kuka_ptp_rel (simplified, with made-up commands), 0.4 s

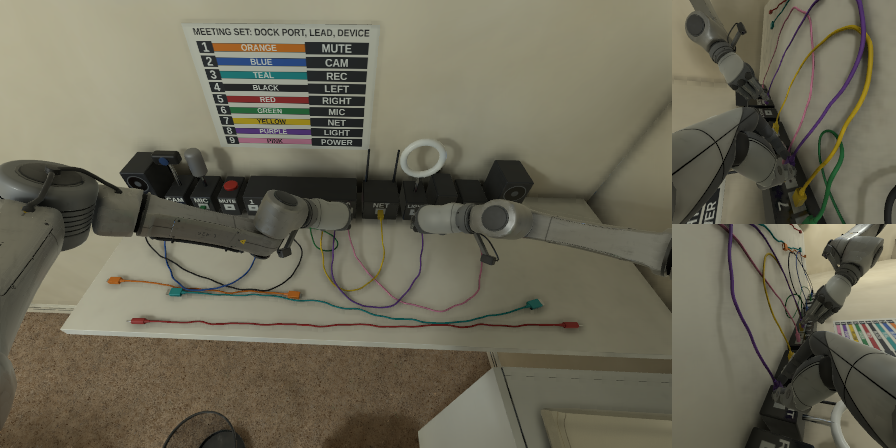R joints 49 64 -74 90 -72 10 86, 675 -230 53, 70 -3 -71, 5 100 0, 2, tips 16 37 135, 18 63 136, 7 49 67, -11 47 60. L joints 70 41 -101 95 -7 -21 36, 685 -2 57, 71 -2 -71, 4 100 1, 3, tips 16 -37 135, 17 -64 136, 7 -49 67, -12 -47 60. Torso joints 885. Base. Head 0 47. Camera 136 -4 633, 68 0 -73, 0 -100 0

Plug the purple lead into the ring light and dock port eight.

R: PTP_REL {A1 -2.29, A2 -2.27, A3 3.12, A4 -3.11, A5 2.43, A6 1.79, A7 -5.00}
R: GRIP(0.0)
R: SET_thumb({thumb_x -0.5, thumb_y -9.0, thumb_z 5.5})
R: SET_index({index_x -1.1, index_y 8.8, index_z 6.5})
L: PTP_REL {A1 -1.10, A2 -1.73, A3 0.87, A4 -4.08, A5 -0.09, A6 2.20, A7 -0.66}
L: GRIP(0.0)
L: SET_thumb({thumb_x -0.6, thumb_y 0.4, thumb_z 0.0})
L: SET_index({index_x -0.2, index_y -1.5, index_z 0.5})
